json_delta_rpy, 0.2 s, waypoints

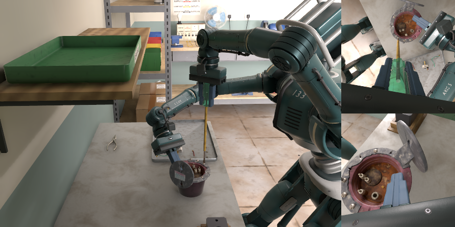R 495 39 100, -37 62 -69, 80 59 10, 0. L 401 -2 332, 0 0 -100, 80 -60 0, 23. Base. Camera 568 956 703, -5 -92 -39, -100 5 -1

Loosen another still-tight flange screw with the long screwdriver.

{"right": {"position": {"x": 0.5, "y": -1.1, "z": -5.9}, "rotation": {"roll": -0.7, "pitch": 0.2, "yaw": -0.1}}, "left": {"position": {"x": 0.1, "y": 0.1, "z": 1.0}, "rotation": {"roll": -0.5, "pitch": 0.1, "yaw": -22.0}, "grip": 0.00}}
